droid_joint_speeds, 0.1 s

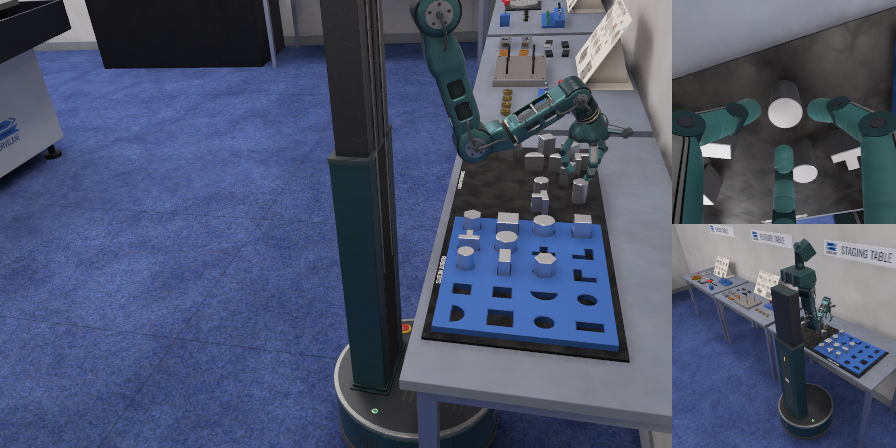R joints -20 9 111 17 -83 157, 443 166 923, 0 0 -100, -69 -73 0, 48, tips 0 -32 153, 28 16 153, -28 16 152. Torso joints 750. Base. Camera 363 -1426 1708, -32 79 -51, 94 32 -10

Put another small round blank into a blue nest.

[0.00, 0.01, -0.07, 0.00, 0.05, -0.02, 0.68, 0.000, 0.000, 0.000, 0.000, 0.000, 0.000, 0.000, 0.000, 0.000, 0.000, 0.000, 0.000, 0.00]
